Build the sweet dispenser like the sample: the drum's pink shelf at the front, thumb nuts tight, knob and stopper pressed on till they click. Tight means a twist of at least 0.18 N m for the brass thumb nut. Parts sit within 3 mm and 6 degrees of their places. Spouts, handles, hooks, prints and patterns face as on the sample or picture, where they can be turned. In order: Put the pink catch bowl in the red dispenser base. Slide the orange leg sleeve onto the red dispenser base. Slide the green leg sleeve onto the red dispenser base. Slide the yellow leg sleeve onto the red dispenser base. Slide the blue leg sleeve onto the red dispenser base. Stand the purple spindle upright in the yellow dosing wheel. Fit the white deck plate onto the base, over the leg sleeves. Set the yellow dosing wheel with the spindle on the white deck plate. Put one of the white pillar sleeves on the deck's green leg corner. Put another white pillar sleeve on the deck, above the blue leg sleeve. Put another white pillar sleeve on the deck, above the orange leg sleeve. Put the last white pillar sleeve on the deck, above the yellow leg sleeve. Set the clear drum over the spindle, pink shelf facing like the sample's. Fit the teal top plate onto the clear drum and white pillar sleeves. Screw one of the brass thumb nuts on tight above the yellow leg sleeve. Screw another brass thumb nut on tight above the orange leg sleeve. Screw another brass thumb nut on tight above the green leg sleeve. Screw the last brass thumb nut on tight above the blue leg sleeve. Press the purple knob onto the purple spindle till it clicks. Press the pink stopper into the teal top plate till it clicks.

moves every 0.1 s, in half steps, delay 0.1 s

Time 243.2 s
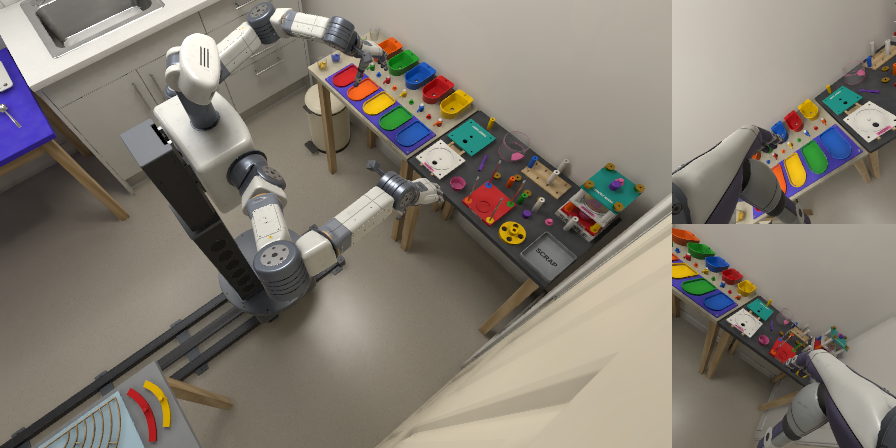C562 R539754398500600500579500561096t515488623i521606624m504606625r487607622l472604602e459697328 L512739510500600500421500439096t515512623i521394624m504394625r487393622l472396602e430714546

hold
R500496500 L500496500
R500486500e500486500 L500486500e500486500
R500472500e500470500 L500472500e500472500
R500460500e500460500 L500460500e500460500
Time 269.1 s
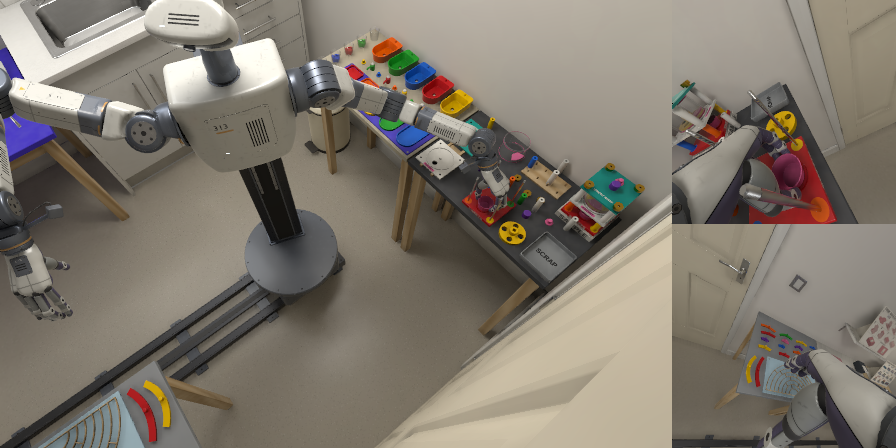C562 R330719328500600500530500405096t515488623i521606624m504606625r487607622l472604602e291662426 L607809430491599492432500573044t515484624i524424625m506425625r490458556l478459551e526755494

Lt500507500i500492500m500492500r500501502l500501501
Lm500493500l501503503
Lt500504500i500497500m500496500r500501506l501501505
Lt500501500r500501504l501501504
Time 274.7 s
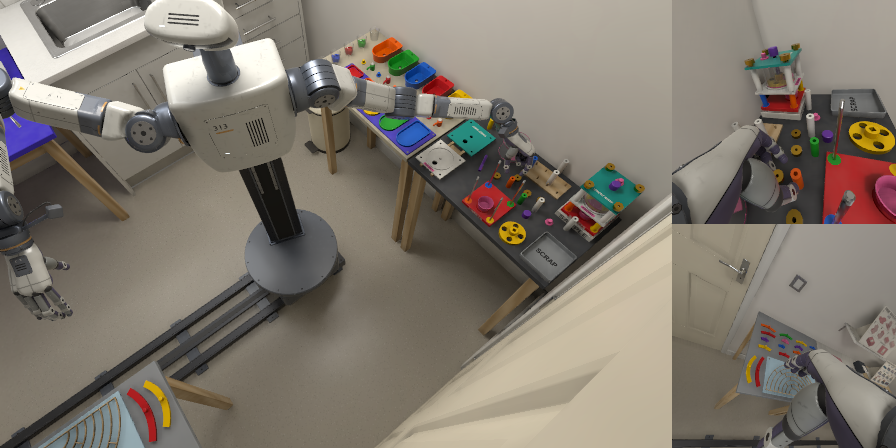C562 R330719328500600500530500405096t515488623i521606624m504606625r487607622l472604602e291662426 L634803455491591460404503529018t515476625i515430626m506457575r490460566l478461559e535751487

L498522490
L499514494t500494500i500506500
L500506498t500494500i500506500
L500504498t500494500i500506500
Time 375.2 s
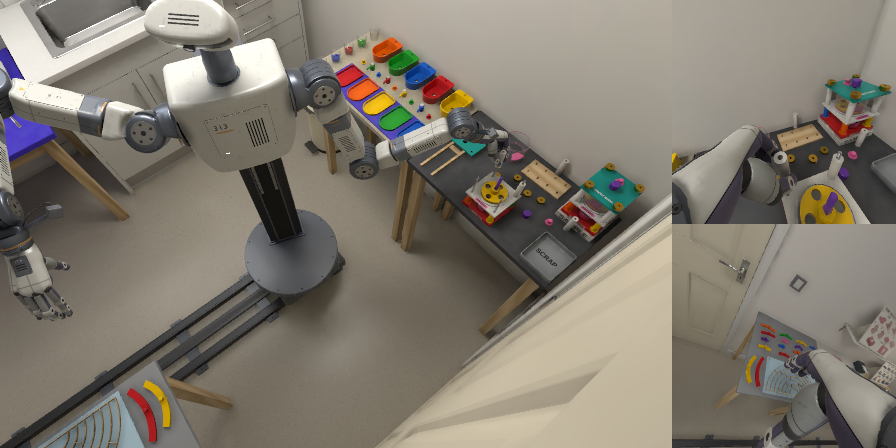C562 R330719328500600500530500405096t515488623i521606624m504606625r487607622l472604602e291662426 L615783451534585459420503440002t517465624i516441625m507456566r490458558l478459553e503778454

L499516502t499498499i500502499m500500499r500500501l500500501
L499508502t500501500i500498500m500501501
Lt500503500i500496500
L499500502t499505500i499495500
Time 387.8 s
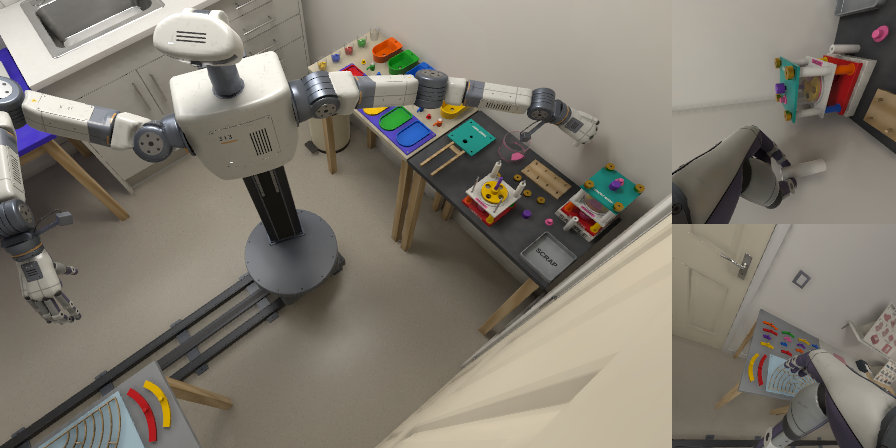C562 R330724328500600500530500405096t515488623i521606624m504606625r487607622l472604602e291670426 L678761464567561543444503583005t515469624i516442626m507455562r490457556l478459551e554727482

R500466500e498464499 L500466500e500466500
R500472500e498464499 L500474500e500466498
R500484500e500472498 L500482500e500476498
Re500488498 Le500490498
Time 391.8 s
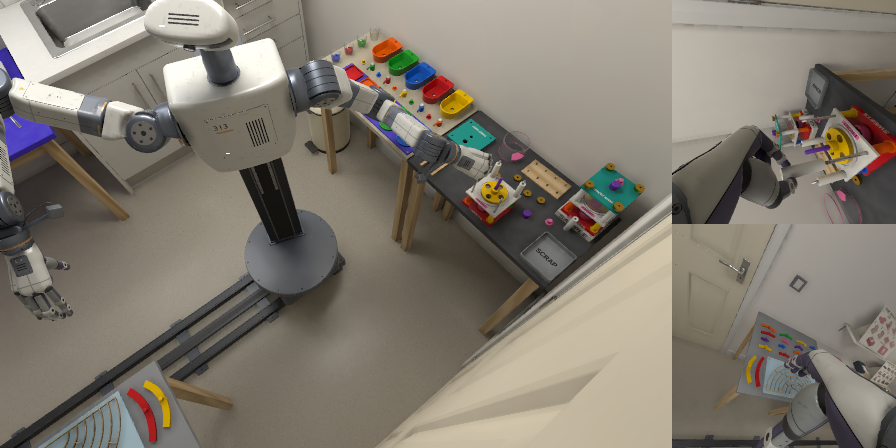C562 R330719328500600500530500405096t515488623i521606624m504606625r487607622l472604602e291662426 L595764435560561552433504574005t516469624i516442626m507455562r490457556l478459551e516760499

L500508500
hold
hold
hold
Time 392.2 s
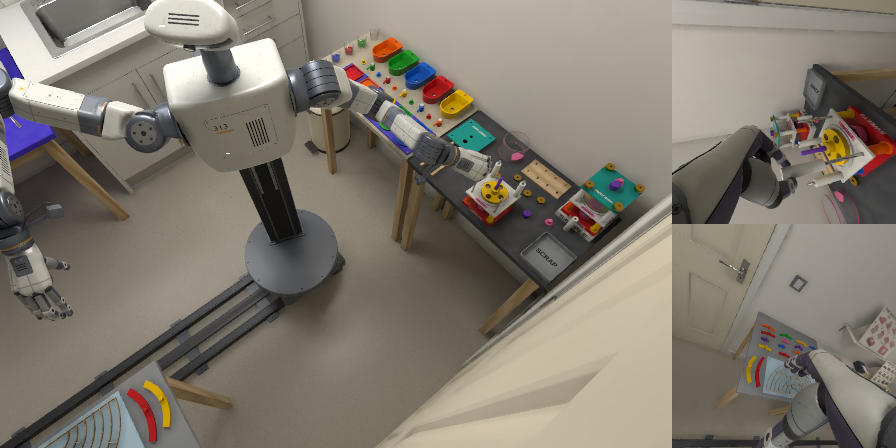C562 R330719328500600500530500405096t515488623i521606624m504606625r487607622l472604602e291662426 L594766435560561552433504574005t516469624i516442626m507455562r490457556l478459551e516760499

L500508500
L500524500
L500542500
L500556500
L500562500
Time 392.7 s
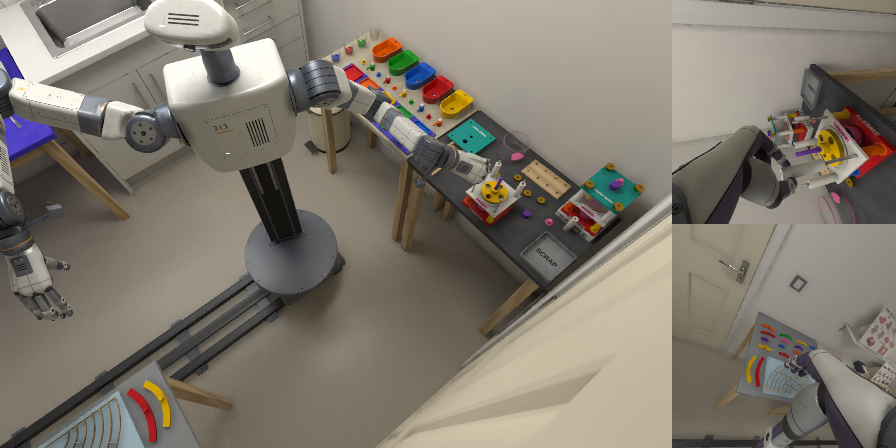C562 R330719328500600500530500405096t515488623i521606624m504606625r487607622l472604602e291662426 L595772435560561552433504574005t516469624i516442626m507455562r490457556l478459551e512762499

L500560500
L498548500
L498534499
L498520499t500495499i501506498
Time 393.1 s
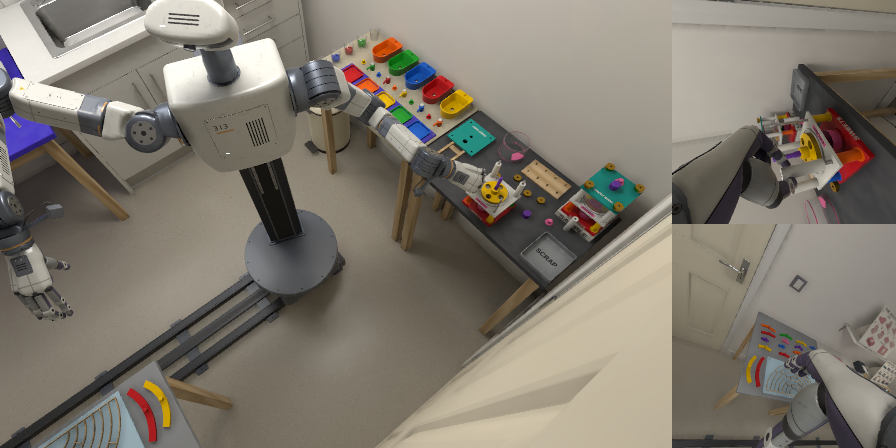C562 R330719328500600500530500405096t515488623i521606624m504606625r487607622l472604602e291662426 L595784436560561552433504574005t516469624i516442626m507455562r490457556l478459551e508764499

L498510499t500501500i500501500
L500504500t500502500i500498500
L500502500t501504500i500496500
Lt500507500i499490499m500500502r500501502l500501501
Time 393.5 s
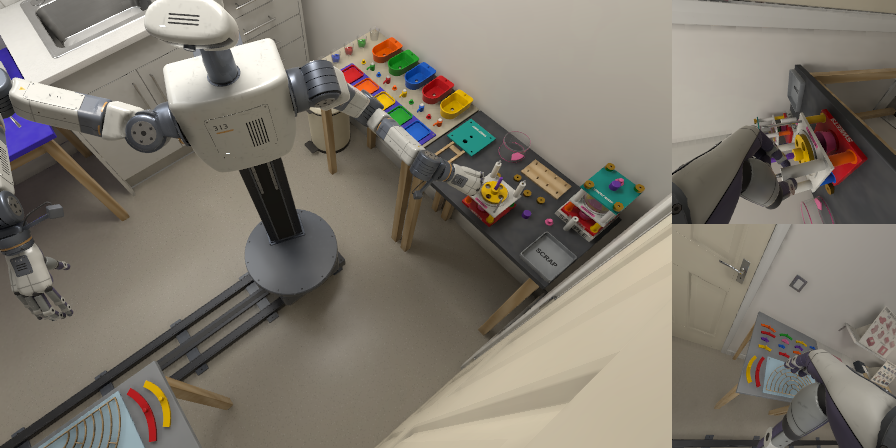C562 R330719328500600500530500405096t515488623i521606624m504606625r487607622l472604602e291662426 L595786435560561552433504574008t515471624i516440626m507455562r490457556l478459551e508765499

Lm500503504r500500504l501503503
Lt500501500i499495499m500501505r500501504l500502505
Lt500499500i500499500m500502508
L500490500m500500506r500503504l500500502
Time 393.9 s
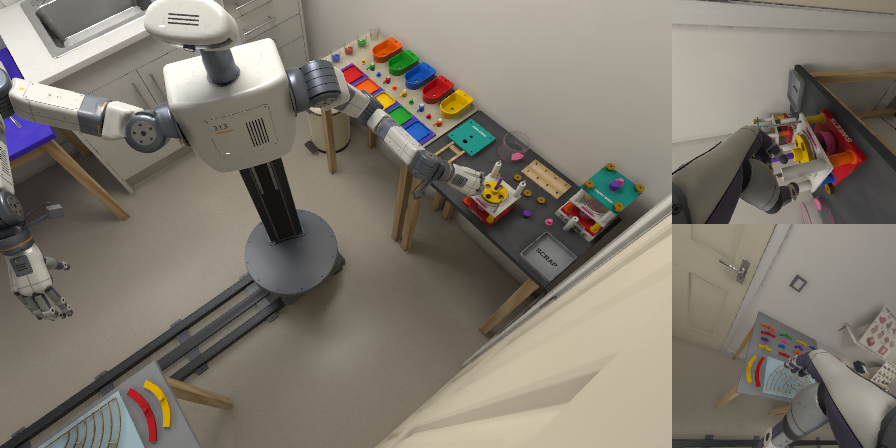C562 R330719328500600500530500405096t515488623i521606624m504606625r487607622l472604602e291662426 L595786435560561552433504574017t515476624i515432625m507457567r490458560l478461555e508765499

L500472500m500500502r500502504l501500502
L500450500m500500502r500501505
L500430500m500500502r500500502l501500502
L519428493498502500500r500500502l500500502
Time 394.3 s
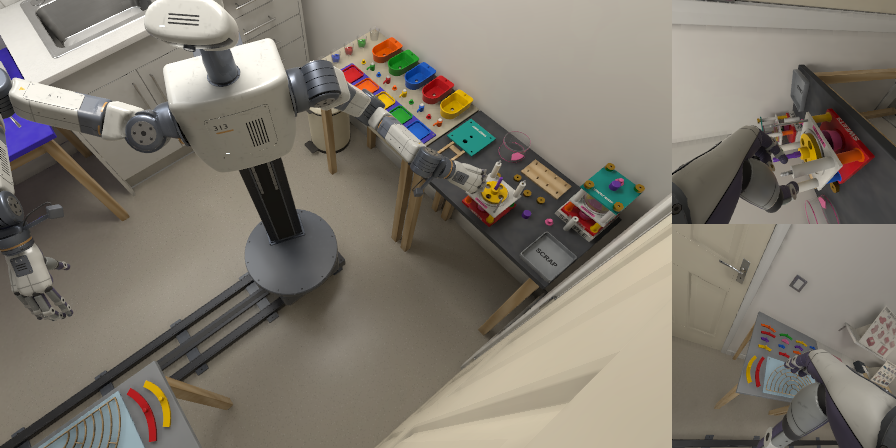C562 R330719328500600500530500405096t515488623i521606624m504606625r487607622l472604602e291662426 L595776435560561552433504574016t515475624i515431625m507457572r490460565l479461558e511763499

L557452480499506502500m500499502
L587472468499508504500
L598484463497508505500e574468465
L600486463497510505500
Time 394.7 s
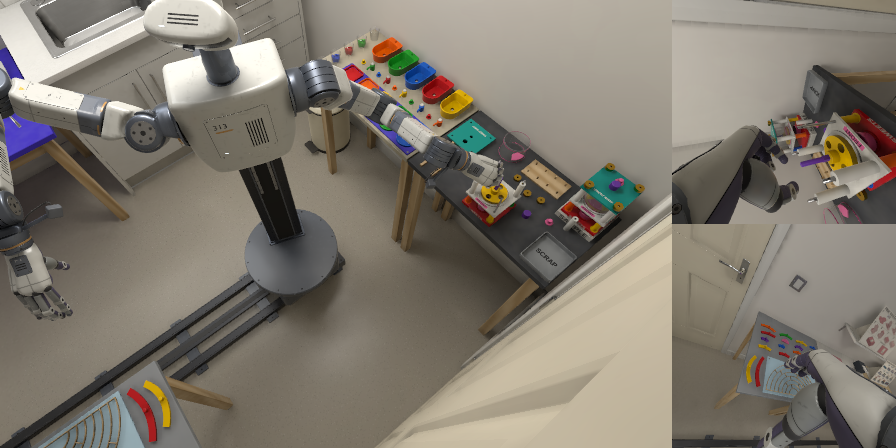C562 R330719328500600500530500405096t515488623i521606624m504606625r487607622l472604602e291662426 L608769430561563548436503577016t515475624i515431625m507457574r490460566l479461559e525757493

L598488463497510505500
L596488463497510505500
L596488463497510503500
L598490463497510503500
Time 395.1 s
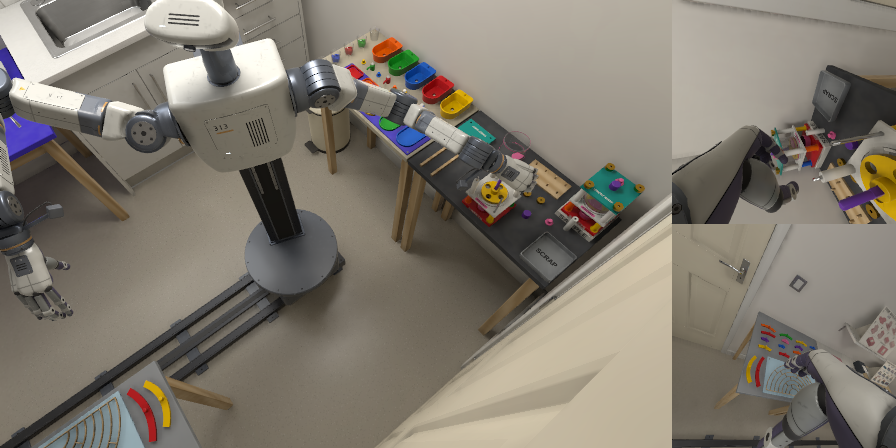C562 R330719328500600500530500405096t515488623i521606624m504606625r487607622l472604602e291662426 L629766422561566543441502581016t515475624i516431625m507456574r490460566l479461559e539749484

L600490463497510505500
L598488463495512505500
L597488461495512503500
L590490465497510503500
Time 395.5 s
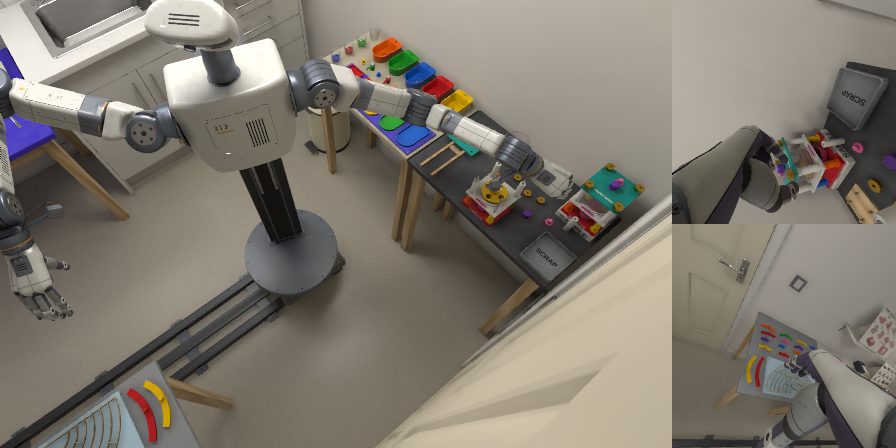C562 R330719328500600500530500405096t515488623i521606624m504606625r487607622l472604602e291662426 L650763414562569537447502585016t515475624i516432625m507456574r490460566l479461559e550737470

L578492472499508502500
L564492476498506500500
L543496481498506500500
L526498487
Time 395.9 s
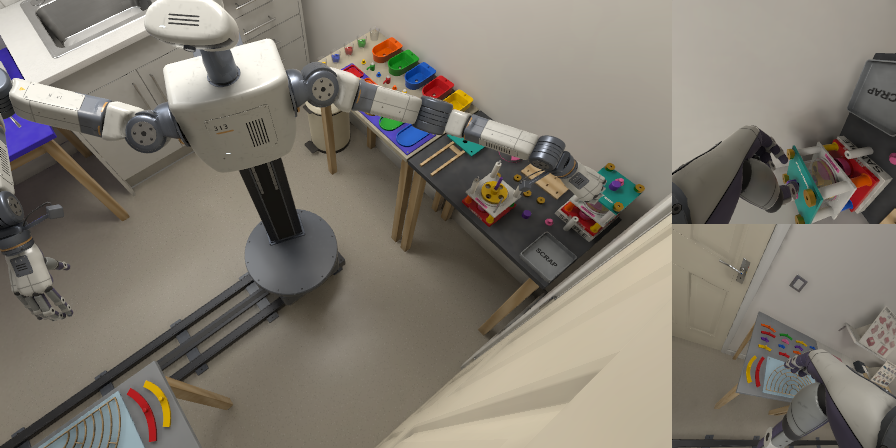C562 R330719328500600500530500405096t515488623i521606624m504606625r487607622l472604602e291662426 L666761408562571533451502587016t515475624i516432625m507456574r490460566l479461559e555728452

L511500493
hold
hold
hold
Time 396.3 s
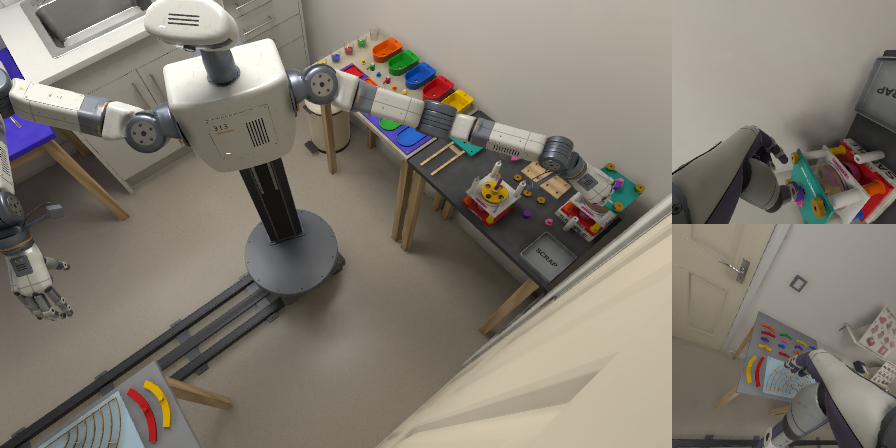C562 R330719328500600500530500405096t515488623i521606624m504606625r487607622l472604602e291662426 L668761407562571532452502588016t515475624i516432625m507456574r490460566l479461559e555726450

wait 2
R500504500 L500504500
R500516500e500516500 L500516500e502512501
R500530500e500532500 L500530500e502528501
R500540500e500540500 L502540500e500538500
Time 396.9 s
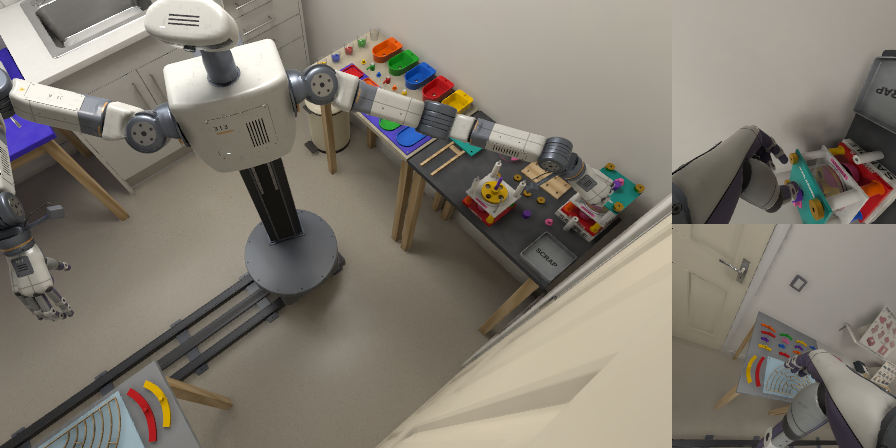C562 R330721328500600500530500405096t515488623i521606624m504606625r487607622l472604602e291666426 L668764407562571532452502588016t515475624i516432625m507456574r490460566l479461559e555730450

R500548498e500540500 L502548500e500542498
R500554500e500542498 L500552500e500546498
R500546500e500542500 L500546500e500544500
R500540500e500544500 L500542500e500542500
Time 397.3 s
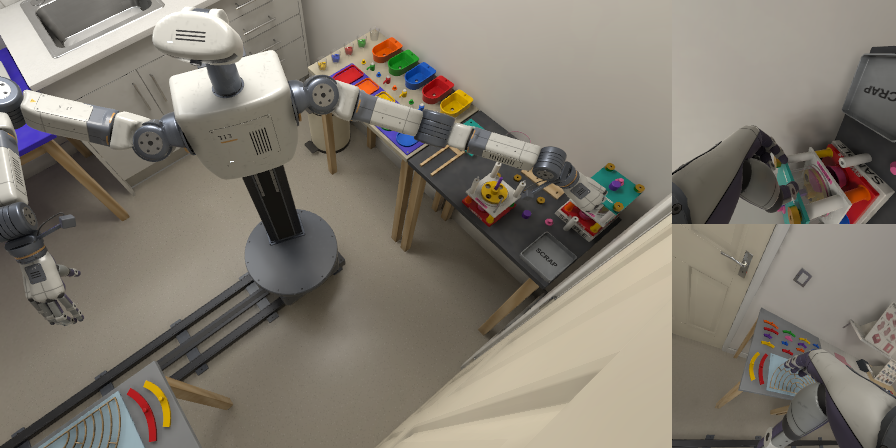C562 R330732328500600500530500405096t515488623i521606624m504606625r487607622l472604602e291675426 L668774407562571532452502588016t515475624i516432625m507456574r490460566l479461559e555739449

R500540500e500544500 L500540500e500542500
R500540500e500542500 L500540500e500542500
R500542500e500542500 L500542500e500542500
R500542500e500542500 L500542500e500542500
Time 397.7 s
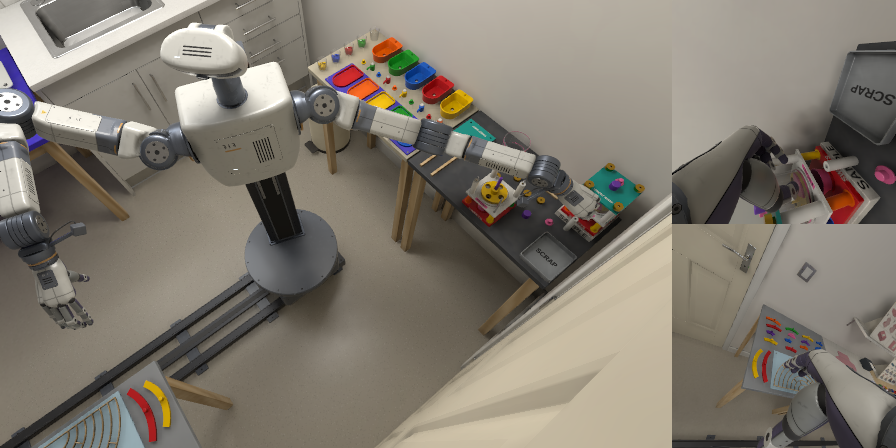C562 R330741328500600500530500405096t515488623i521606624m504606625r487607622l472604602e291684426 L668784407562571532452502588016t515475624i516432625m507456574r490460566l479461559e555748449

R500540500e500542500 L500542500e500542500
R500542500e500542500 L500542500e500542500
R500540500e500542500 L500540500e500542500
R500540500e500542500 L500538500e500542502
